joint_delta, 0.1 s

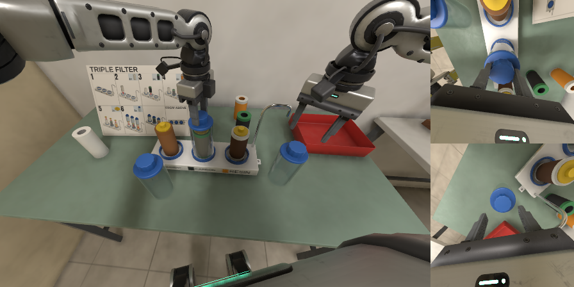R joints 129 76 -116 126 -76 95 -81, 331 -306 242, 0 0 -100, 78 63 0, 66. L joints 109 0 -108 68 -65 81 118, 476 -45 219, 0 1 -100, 82 -58 -1, 46. Torso joints 418. Base. Head -12 48. Camera 117 -17 489, 66 -14 -74, -21 -98 0

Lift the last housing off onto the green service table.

R500501500500500500499500 L517495475501529485757490 B500500500
